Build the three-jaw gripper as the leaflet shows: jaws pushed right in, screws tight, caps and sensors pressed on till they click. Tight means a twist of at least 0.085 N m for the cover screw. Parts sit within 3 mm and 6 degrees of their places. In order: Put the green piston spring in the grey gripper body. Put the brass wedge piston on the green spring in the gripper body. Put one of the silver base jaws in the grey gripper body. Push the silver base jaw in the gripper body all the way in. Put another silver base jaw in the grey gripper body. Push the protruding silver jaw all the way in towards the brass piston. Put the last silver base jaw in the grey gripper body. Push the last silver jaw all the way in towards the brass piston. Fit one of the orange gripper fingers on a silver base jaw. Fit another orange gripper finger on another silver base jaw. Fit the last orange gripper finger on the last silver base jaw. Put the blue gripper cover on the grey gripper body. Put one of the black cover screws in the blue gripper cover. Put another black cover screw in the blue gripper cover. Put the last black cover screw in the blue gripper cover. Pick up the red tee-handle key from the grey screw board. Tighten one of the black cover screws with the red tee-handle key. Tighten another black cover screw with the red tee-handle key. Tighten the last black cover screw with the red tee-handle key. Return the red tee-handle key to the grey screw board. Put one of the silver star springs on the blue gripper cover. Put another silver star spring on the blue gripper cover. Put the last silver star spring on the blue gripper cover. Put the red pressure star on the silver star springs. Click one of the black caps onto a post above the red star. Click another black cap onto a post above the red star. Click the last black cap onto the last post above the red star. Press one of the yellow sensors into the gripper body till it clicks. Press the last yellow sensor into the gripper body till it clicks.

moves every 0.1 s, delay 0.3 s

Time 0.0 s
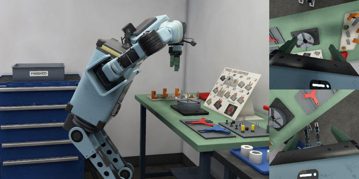C510 R558549696499600500483500401110e519511631 L562552787500600500518500598110e543519859

hold
R500500493500501500500
R500500483500502500500
R500500467500503500500
R501500453500505500500
R501500445500506500500e474512472
R501500442500507500500e472513473
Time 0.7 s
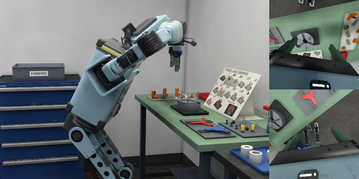C510 R558549688500600500480500402110e516513626 L562552787500600500518500598110e543519859

R500499441500507500500e473514476
R501500441499507500500e475515479
R501500441499507500500e478513483
R501500442499507500500e479513485
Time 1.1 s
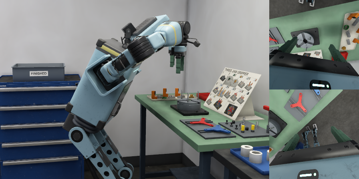C510 R558549667500600501472501404110e507518617 L562552787500600500518500598110e543519859

R501500447500506500500e482511488
R501500455500505500500e487508492
R501500466499504499500
R500500478
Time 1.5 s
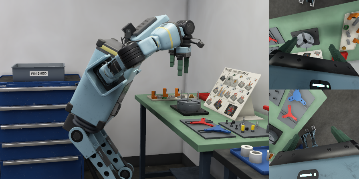C510 R558549641500600500462500408110e497524609 L562552787500600500518500598110e543519859

R500499489499501500500
hold
R501500499
hold
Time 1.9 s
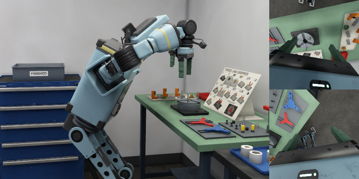C510 R558549628500600500458500409110e492527606 L562552787500600500518500598110e543519859

hold
B501500504
B505499515
B511497529
B517496543
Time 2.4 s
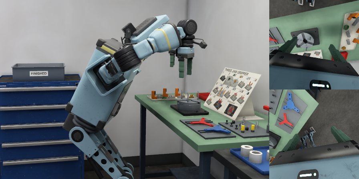C510 R559549628500600500457500410110e492527606 L562552787500600500518500598110e543519859

B521496555
B524496564
B526496570
B527496573
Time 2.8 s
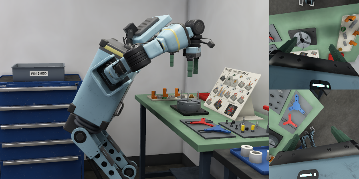C510 R575549636500600500467500406110e516527608 L563552795500600500508500600110e535519866

B527495572
B526495569
B523496564
B520497555
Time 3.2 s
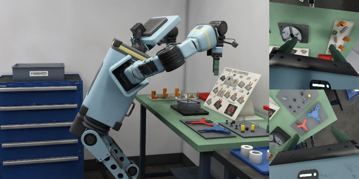C510 R607549659500600500487500401110e555527620 L561552812500600500487500599110e519519875

B516497543
B511498529
B505499515
hold
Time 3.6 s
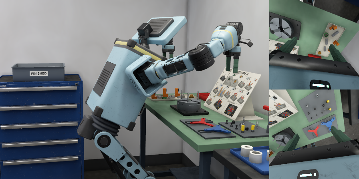C510 R628549681500600500504500400110e579527631 L558552824500600500470500596110e508519879

hold
hold
hold
L501502501500500500460
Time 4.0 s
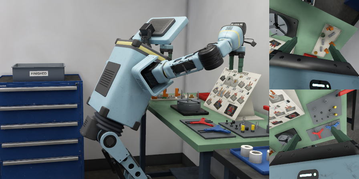C510 R634549690500600500510500400110e588527637 L556552828500600500465500594110e503519880

L500509506500502500460
L500520512500505500460
L501533520500509500460
L501544527500511500460
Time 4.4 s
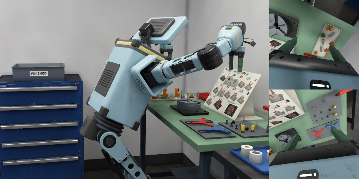C510 R634549689500600500509500400110e588527637 L556553828500600500465500594109e503519880

L501549531500512500460
L501551531500513500460e480526510
L501550530501513500463
L501548529501512500500
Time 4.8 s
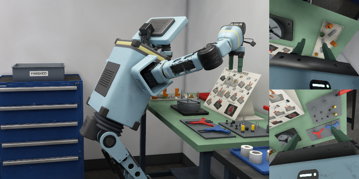C510 R634549689500600500510500400110e588527637 L556569838500600499479500598044e497532886

L501542525500510500500
L501533519500508499500
L500523510
L500514504501502500500
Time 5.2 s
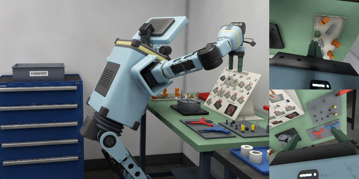C510 R634549689500600500510500400110e588527637 L557588849499600500495500600000e491540889

L500507501
L500504500500500500500
L500501500
hold
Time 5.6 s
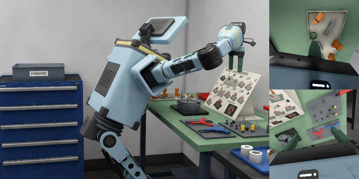C510 R634549689500600500510500400110e588527637 L557599855500600500504500600000e488545890

hold
hold
hold
L501509499
L502518499
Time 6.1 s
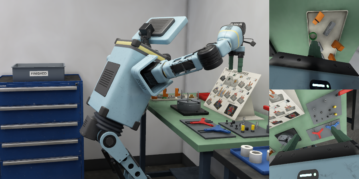C510 R634549689500600500510500400110e588527637 L557600855500600500503500600000e488545890

L502525498
L502527498
L502526498e505504500
L502523499
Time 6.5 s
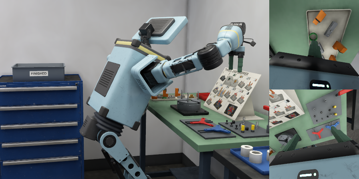C510 R634549689500600500510500400110e588527637 L558605854500600500503500600000e489546890

L501518500
L500514500
L500507500
L500502500500500500510
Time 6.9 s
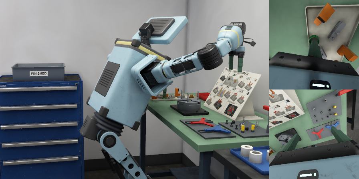C510 R634549689500600500510500400110e588527637 L558616854500600500503500600000e491549890

hold
hold
hold
hold
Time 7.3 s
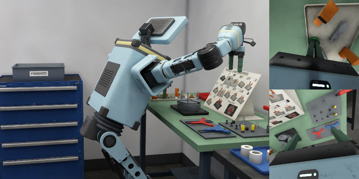C510 R634549689500600500510500400110e588527637 L558618854500600500503500600006e491549890

hold
L500488500
L500474500
L500457500
Re500501500 L500446499e497482499
L501441497500501500500e500479498
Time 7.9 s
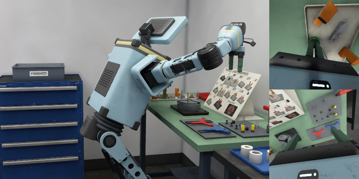C510 R634549689500600500510500400110e588527637 L558615854500600500503500600006e491548890

L503443493500502500500e506480497
L508457479500505500500e519481495
L514473464500509500500e533482492
L519487452500513501500e544482488
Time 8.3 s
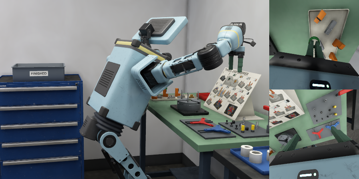C510 R634549689500600500510500400110e588527637 L559591853500600500504500600006e491540889

L522496444500515500500e550482483
L522500441500516500500e553486479
L522500441500516500500e553486474
L522500441499516500500
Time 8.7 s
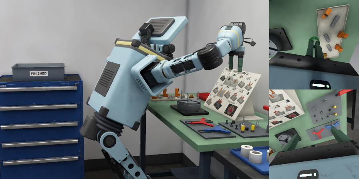C510 R634549689500600500510500400110e588527637 L564581839500600500516500599006e502534886

L522500441499516500500
L523500441499516500500
L523500441500516499500e544492457
L522501441500516499500e541494453
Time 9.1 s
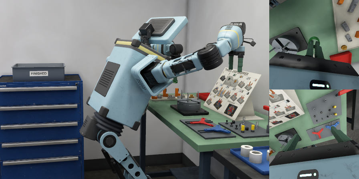C510 R634549689500600500510500400110e588527637 L574581811499600500542500591006e531527871

L522502443500515500500e537500453
L519509450499513500500e531504456
L515519461499511499500
L509530477499507499500
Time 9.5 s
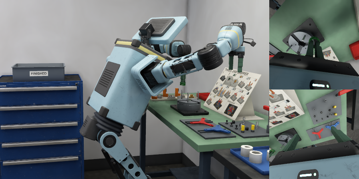C510 R634549689500600500510500400110e588527637 L582581788500600501560500580006e545525856

L504537491
L502530499
L501518501
L500509501
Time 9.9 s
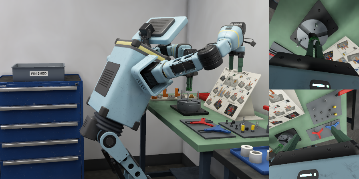C510 R634549689500600500510500400110e588527637 L589589771500600500572500569007e556530841

L500505500
hold
hold
hold
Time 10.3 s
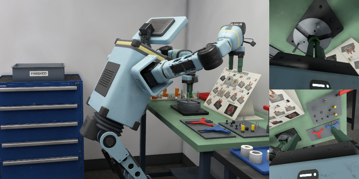C510 R634549689500600500510500400110e588527637 L589598770500600500573500569006e558535841

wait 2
L499505498501501500500
L499510495501502501500
L499513496e503503495
L500513499
L500512500
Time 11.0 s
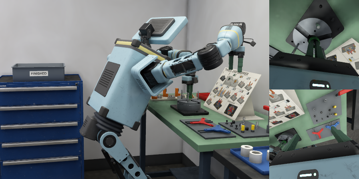C510 R634549689500600500510500400110e588527637 L589599770500600500573500568006e558536840

L500510500
L500506500
hold
hold
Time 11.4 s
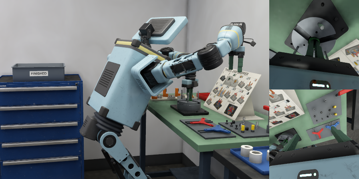C510 R634549689500600500510500400110e588527637 L589606769499600501574500568006e559538839

hold
L500506500
L500513500
L500514500
